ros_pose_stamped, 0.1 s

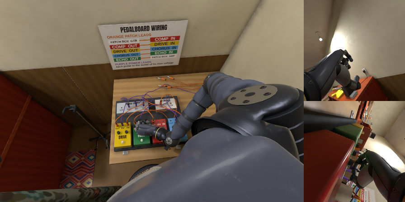R 394 -167 82, 91 -24 -34, 27 96 2, 0, tips 17 36 107, 19 54 109, 7 45 63, -10 44 55, -22 42 50. L 519 285 486, 87 0 -50, -50 0 -87, 33, tips 15 -13 110, 15 -80 110, 7 -43 74, -10 -40 66, -21 -39 60. Base. Head -36 58. Camera 104 -41 789, 43 -31 -85, -59 -81 0
right_pose: {position: {x: 0.3935, y: -0.1667, z: 0.0817}, orientation: {x: 0.114, y: 0.811, z: -0.070, w: 0.570}}
right_gripper: {position: 0.0000}
right_thumb: {thumb_x: 0.0171, thumb_y: 0.0358, thumb_z: 0.1065}
right_index: {index_x: 0.0186, index_y: 0.0543, index_z: 0.1087}
right_middle: {middle_x: 0.0068, middle_y: 0.0452, middle_z: 0.0627}
right_ring: {ring_x: -0.0098, ring_y: 0.0435, ring_z: 0.0554}
right_little: {little_x: -0.0219, little_y: 0.0421, little_z: 0.0504}
left_pose: {position: {x: 0.5194, y: 0.2846, z: 0.4860}, orientation: {x: -0.612, y: 0.613, z: -0.353, w: 0.353}}
left_gripper: {position: 0.0334}
left_thumb: {thumb_x: 0.0149, thumb_y: -0.0132, thumb_z: 0.1097}
left_index: {index_x: 0.0152, index_y: -0.0801, index_z: 0.1104}
left_middle: {middle_x: 0.0066, middle_y: -0.0431, middle_z: 0.0740}
left_ring: {ring_x: -0.0099, ring_y: -0.0403, ring_z: 0.0662}
left_little: {little_x: -0.0215, little_y: -0.0389, little_z: 0.0597}
base: {forward: 0.0000, left: 0.0000, turn_left: 0.000}
head: {pan: -0.630, tilt: 1.015}

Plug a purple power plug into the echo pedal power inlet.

right_pose: {position: {x: 0.3937, y: -0.1663, z: 0.0783}, orientation: {x: 0.114, y: 0.812, z: -0.072, w: 0.568}}
right_thumb: {thumb_x: 0.0206, thumb_y: 0.0572, thumb_z: 0.0927}
right_index: {index_x: 0.0237, index_y: 0.0350, index_z: 0.0935}
right_middle: {middle_x: 0.0063, middle_y: 0.0452, middle_z: 0.0623}
right_ring: {ring_x: -0.0099, ring_y: 0.0437, ring_z: 0.0550}
right_little: {little_x: -0.0222, little_y: 0.0421, little_z: 0.0510}
left_pose: {position: {x: 0.5205, y: 0.2847, z: 0.4854}, orientation: {x: -0.613, y: 0.613, z: -0.353, w: 0.353}}
left_gripper: {position: 0.0340}
left_thumb: {thumb_x: 0.0150, thumb_y: -0.0133, thumb_z: 0.1098}
left_index: {index_x: 0.0147, index_y: -0.0807, index_z: 0.1102}
left_middle: {middle_x: 0.0066, middle_y: -0.0431, middle_z: 0.0741}
left_ring: {ring_x: -0.0100, ring_y: -0.0402, ring_z: 0.0657}
left_little: {little_x: -0.0214, little_y: -0.0391, little_z: 0.0598}
base: {forward: -0.0001, left: 0.0000, turn_left: 0.000}
head: {pan: -0.628, tilt: 1.014}
